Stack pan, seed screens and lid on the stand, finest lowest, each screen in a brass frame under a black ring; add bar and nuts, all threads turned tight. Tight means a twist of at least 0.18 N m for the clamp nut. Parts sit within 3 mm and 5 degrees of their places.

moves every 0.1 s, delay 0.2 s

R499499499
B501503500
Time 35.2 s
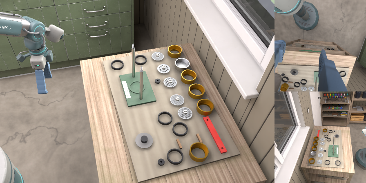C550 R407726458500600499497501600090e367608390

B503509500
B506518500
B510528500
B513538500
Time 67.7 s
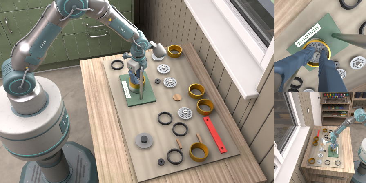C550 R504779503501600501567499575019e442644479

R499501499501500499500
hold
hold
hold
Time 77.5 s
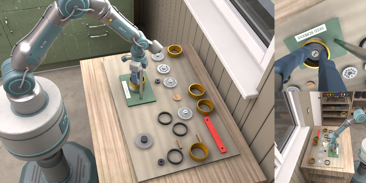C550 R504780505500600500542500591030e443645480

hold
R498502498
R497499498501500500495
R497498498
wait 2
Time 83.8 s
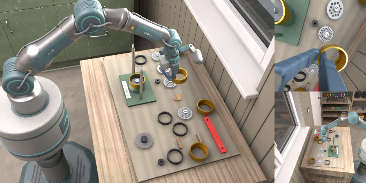C550 R541766496512599503594488531006e453653473

R447477506
R445481504501500501500
R444486503501499500500
R444495501
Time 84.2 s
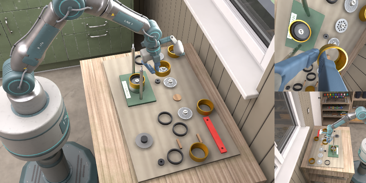C550 R520757499512599503595487530006e436638473

R446505500500499501500
R457516499500498501500
R471523497
R485524497
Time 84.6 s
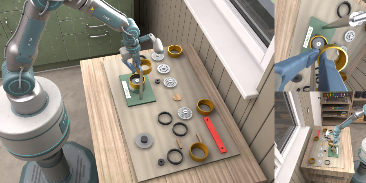C550 R500757499513599504594487532006e425631472

R493519498
R498509500
hold
R499498499
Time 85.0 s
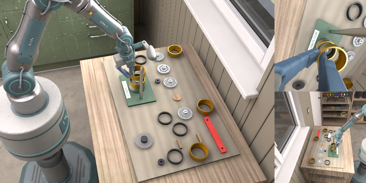C550 R494767498512599504594487533006e425631473

hold
hold
hold
hold
R500499499
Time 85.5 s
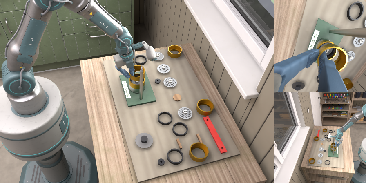C550 R494767498512599504594487533006e426632473

hold
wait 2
R499505499
R498512499
R498513499
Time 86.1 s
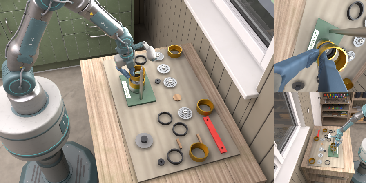C550 R495767498512599504594487533006e426632473

R498508499
R497502499
R496500498500499500500
R497499499499499503500
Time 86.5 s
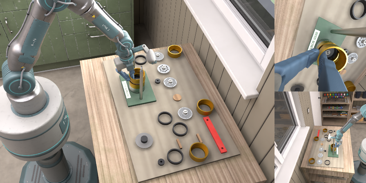C550 R494772498512599504594488533006e429634474

R499500499498500506500
R500500500497500507500
R500500500497500507500
R500499501
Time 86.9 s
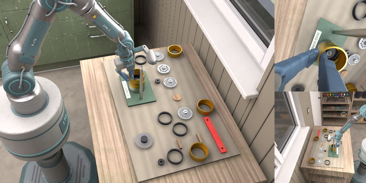C550 R493772498508600503594492533006e430635474

R500500500
hold
hold
R499499499500500500522
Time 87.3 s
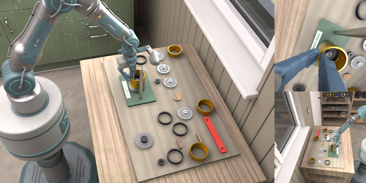C550 R494773498501600500594499534006e433637476

hold
hold
hold
hold
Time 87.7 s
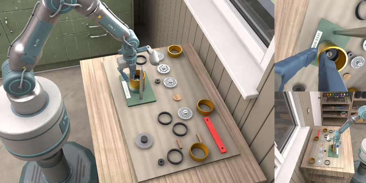C550 R494773498501600500594499534028e433637476

R500497500
R501494500
R501489500
R500484500
R499480499
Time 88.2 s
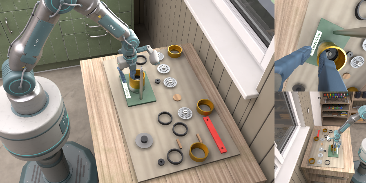C550 R494772499501600500594499534028e433636476

R499477500
R502474502500499500500
R507473506500497500500
R515477514500494500500
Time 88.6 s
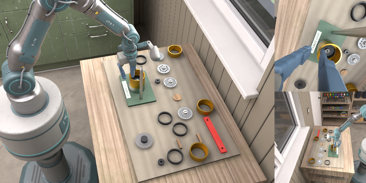C550 R494764499501600500594499534028e428633474

R524483522501492499500
R533491530501489499500
R537496535501487498500
R537501539502486497500
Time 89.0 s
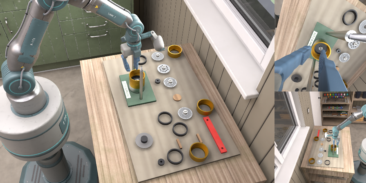C550 R501756504502600500591498541028e428634475

R535504540502487497500
R531509542502489497500
R527514544503490497500
R521518546503492497500
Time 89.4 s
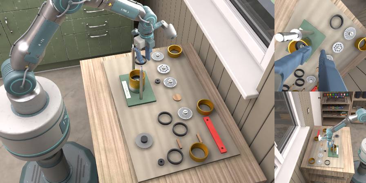C550 R518757522504600502581495559028e441646486

R518520546503493496500
R516521546503493496500
R515522546503494497500
R514525545503495498500
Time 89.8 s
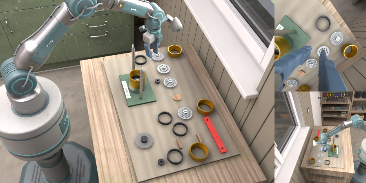C550 R527765542507600506573491568028e449659496

R512528542502495498500
R509530533502496499500
R506529523
R503524511501499499500
